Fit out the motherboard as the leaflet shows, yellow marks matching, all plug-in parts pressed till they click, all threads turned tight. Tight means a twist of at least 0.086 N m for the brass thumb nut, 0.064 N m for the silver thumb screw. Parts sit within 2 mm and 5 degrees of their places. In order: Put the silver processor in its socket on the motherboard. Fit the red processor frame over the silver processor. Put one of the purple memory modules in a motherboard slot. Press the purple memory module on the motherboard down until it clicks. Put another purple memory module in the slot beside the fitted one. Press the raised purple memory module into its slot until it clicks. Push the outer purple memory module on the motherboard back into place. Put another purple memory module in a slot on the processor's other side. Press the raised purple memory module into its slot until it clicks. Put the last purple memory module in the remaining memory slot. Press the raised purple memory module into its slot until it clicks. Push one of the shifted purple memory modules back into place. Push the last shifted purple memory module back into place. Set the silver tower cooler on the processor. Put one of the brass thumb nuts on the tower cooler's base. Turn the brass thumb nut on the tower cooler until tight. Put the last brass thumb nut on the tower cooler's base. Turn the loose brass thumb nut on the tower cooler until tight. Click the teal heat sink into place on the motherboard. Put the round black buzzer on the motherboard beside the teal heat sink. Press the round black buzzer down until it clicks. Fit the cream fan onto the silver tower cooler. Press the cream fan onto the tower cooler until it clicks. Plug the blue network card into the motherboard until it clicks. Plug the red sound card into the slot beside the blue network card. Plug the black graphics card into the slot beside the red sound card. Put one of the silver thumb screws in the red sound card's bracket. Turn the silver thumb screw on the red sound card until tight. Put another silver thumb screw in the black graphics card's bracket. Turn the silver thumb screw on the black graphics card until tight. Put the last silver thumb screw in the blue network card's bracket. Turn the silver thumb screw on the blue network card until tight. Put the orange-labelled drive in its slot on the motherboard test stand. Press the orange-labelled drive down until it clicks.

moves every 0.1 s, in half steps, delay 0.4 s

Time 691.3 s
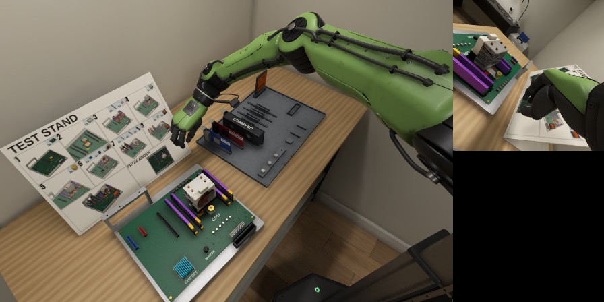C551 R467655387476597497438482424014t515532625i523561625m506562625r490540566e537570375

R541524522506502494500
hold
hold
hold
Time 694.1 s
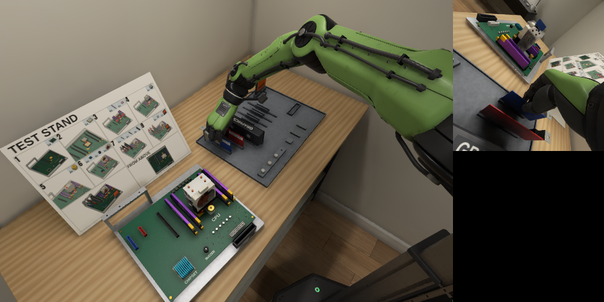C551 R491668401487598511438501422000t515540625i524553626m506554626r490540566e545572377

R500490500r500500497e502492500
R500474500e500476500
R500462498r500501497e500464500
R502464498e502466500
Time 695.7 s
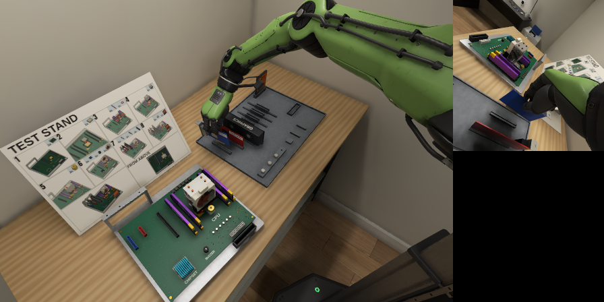C551 R487654397494600501436497423000t515542624i524553625m506554625r490542556e542563377

R435446443490502490500
R433452441494502492500
R433454439496502494500
R435458435
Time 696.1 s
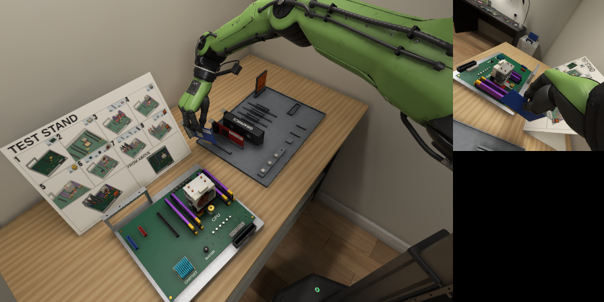C551 R475640386507599487434495425000t515542624i524553625m506554625r490542556e531555374

R437462433500502500500
R437466431502502502500
R437466427502502504500
R440472425504502508500
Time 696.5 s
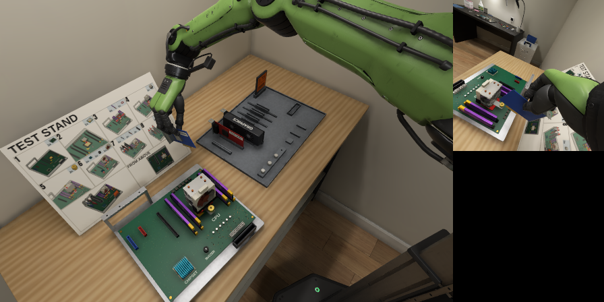C551 R461630373513598483433496426000t515542624i524553625m506554625r490542556e522548370

R442474421506504510500
R448480417505504512500
R452482414507504516500
R460488416507504518500
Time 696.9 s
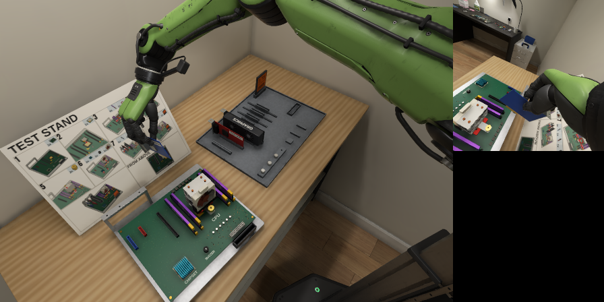C551 R448622358512598484432496427000t515542624i524553625m506554625r490542556e515541365

R470492420509504520500
R480496425509504520500
R489498429509504520500
R497500434509504520500
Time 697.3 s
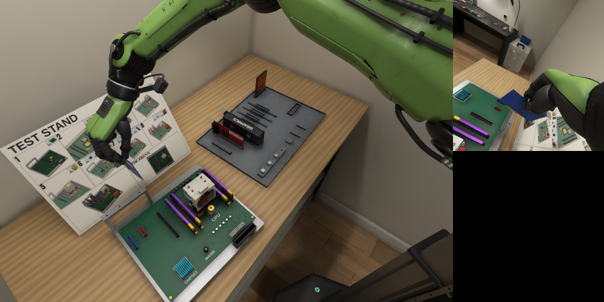C551 R436619340502599489431493428000t515542624i524553625m506554625r490542556e510534361

R505500440509504518500
R511502446511504519500
R514502453511504517500
R511500473
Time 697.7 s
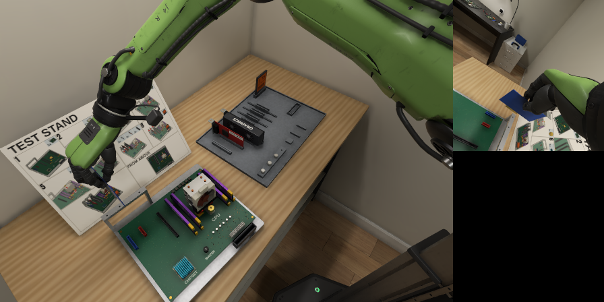C551 R432618326490599495430489429000t515542624i524553625m506554625r490542556e509529358

R504500490
R500500500500500500500
hold
hold
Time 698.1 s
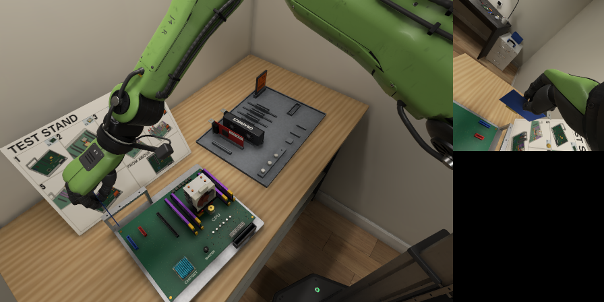C551 R433618315477597503430486430000t515542624i524553625m506554625r490542556e509527357

R502506500e500508502
R502518500e500518500
R500530498e500532500
R498542498e498540498
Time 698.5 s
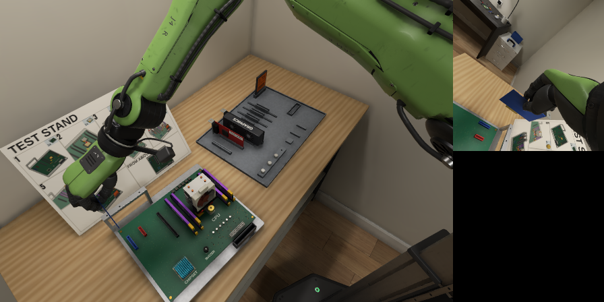C551 R434618314476597504430485431000t515542624i524553625m506554625r490542556e508526357

R498552500e498544498
R498558500e496546496
R498554498e498544498
R498548498e500544500
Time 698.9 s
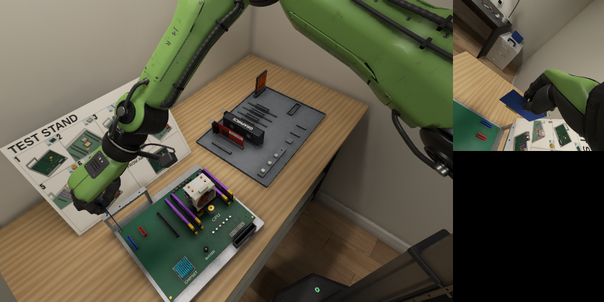C551 R434623314476597504430485431000t515542624i524553625m506554625r490542556e509530357

R496548498t501513495m500492496r500501500e500544500
R496548498e500544500
R496548498e500544500
R496548498e500544500
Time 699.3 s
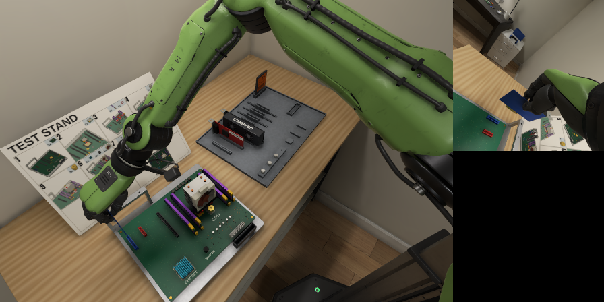C551 R434634314476597505429487431000t515542624i524553625m506554625r490542556e508540356

R498548498e500544500
R498548498e500544500
R498548498e500544500
R496546498e500544500
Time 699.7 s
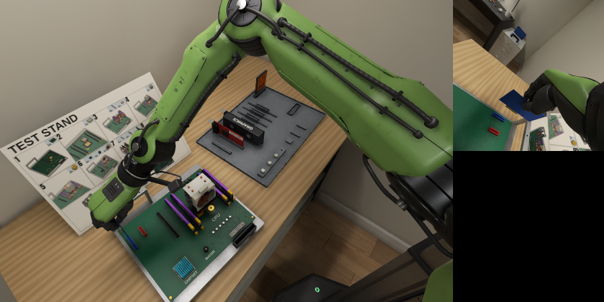C551 R434644314476597505429487431000t515542624i524553625m506554625r490543556e508550356

R496538498e502544502
R498526498e502534502
R500512498e502516502
hold
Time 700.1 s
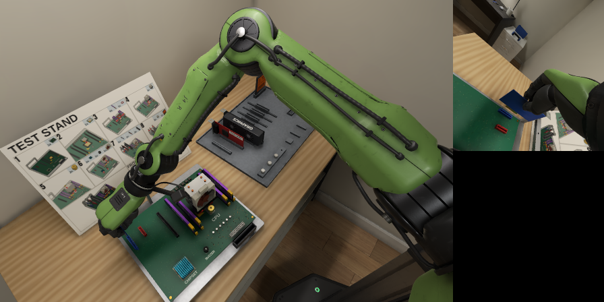C551 R434654314476597505429486431000t515542624i524553625m506554625r490543556e508560357

hold
hold
hold
R498502502502500500500
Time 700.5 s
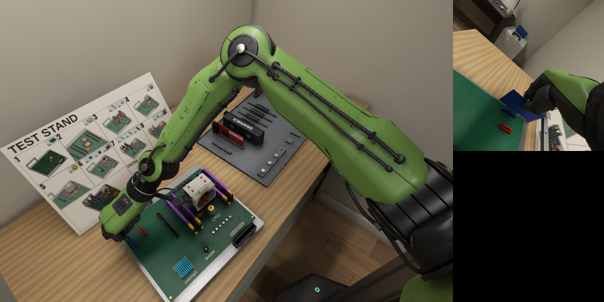C551 R434659314476597504430485431000t515542624i524553625m506554625r490543556e508567357

R496502504
R496500504502500500500
hold
hold
hold
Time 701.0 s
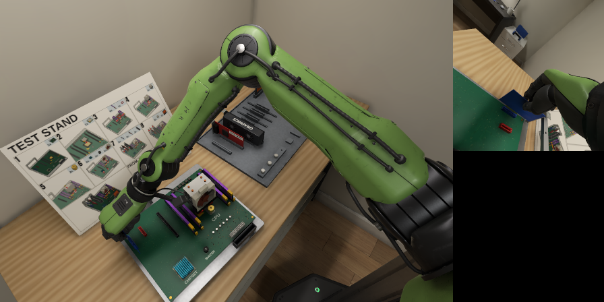C551 R433659314476597505430486430000t515542624i524553625m506554625r490543556e508567357

R502502500502502500500
R504506500
R502504498502500498500
hold
hold
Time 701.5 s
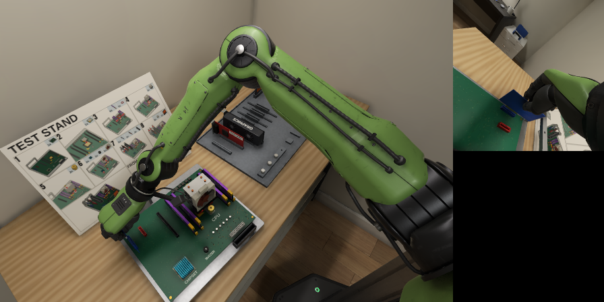C551 R433659315476597505430486430000t515542624i524553625m506554625r490543556e508567356

hold
hold
R500498500
R498496498
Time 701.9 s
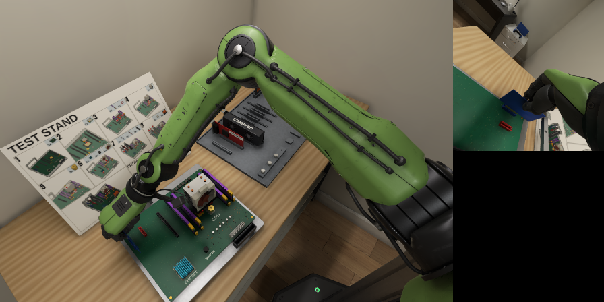C551 R433660315477597507429488431000t515542624i524553625m506554625r490543556e507566355

hold
hold
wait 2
R502502500
hold
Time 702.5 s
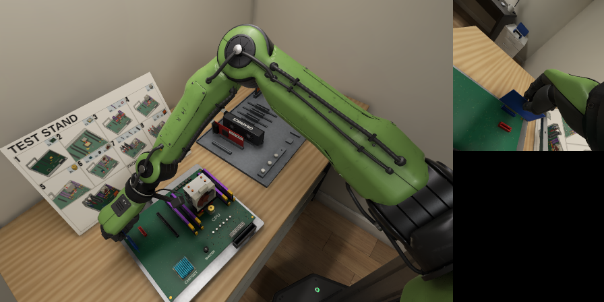C551 R433659314476597507429488430000t515542624i524553625m506554625r490543556e507566355

R500504500e502508504
R500506500500500502500e502512502
R500508500e502512502
R500508500e500510500
R500508500e500510500
R500508498e500510498
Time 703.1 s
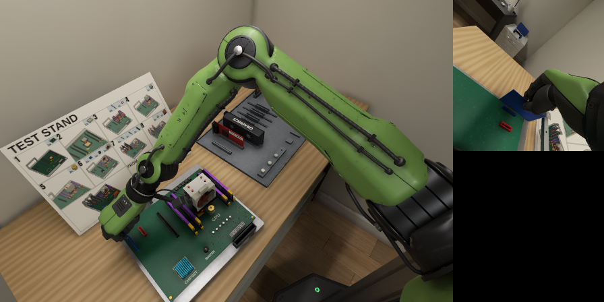C551 R433660315476597507429487430000t515542624i524553625m506554625r490543556e507566355

R500508498e500510498
R500510500e500510500
R500512500e500510500
R502512500e500508500
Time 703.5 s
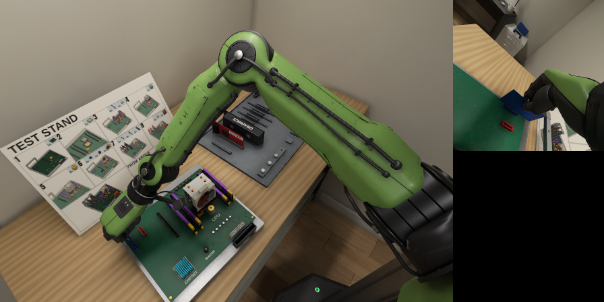C551 R433662315476597507429487431000t515541624i524553625m506554625r490543556e507569356

R502512502e500508502
Re500506502
R502512502
hold
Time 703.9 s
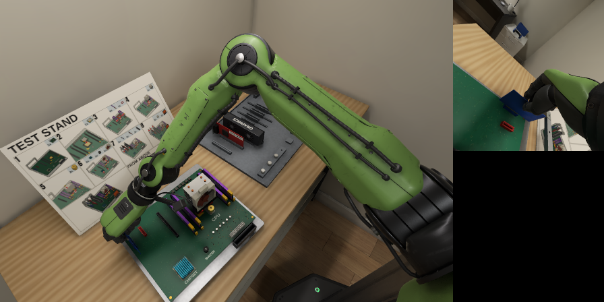C551 R433662314475597507429486431000t515541624i523552625m506553624r490543556e507570355

hold
R500506500496500498500
R500502500494498500500t502511497i499496499m500495498
R500500500t501504499i500499500m500499499
Rt500499500i500501500m500501500
Rt500498500i500502500m500502500
Rt500497500i500504500m500503500
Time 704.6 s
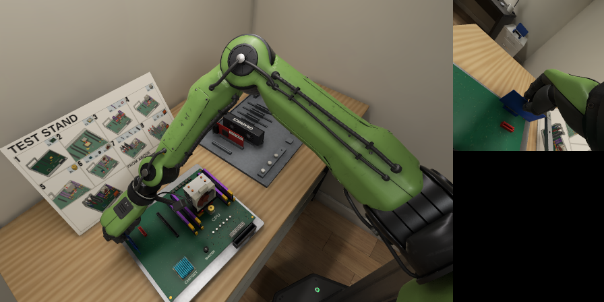C551 R433662314475597505429486431000t515540625i523552624m506552624r490543556e508570355

R500500500498498500500t500497500i500504500m500504500
R500498502t500498499
R500490502494496502500t500498499r500499502
R500486500492494500500i500502500m500501500r500499505
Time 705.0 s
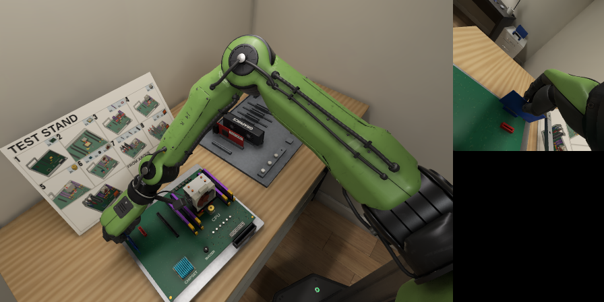C551 R433662314475597504430485430001t515537625i523553625m507554624r490543556e509571357

R500486502492494498500t500499500m500501500r500497506
R500488502494494498500i500502501m500501501r500498506
R500492500496496498500m500501501r500499505
hold
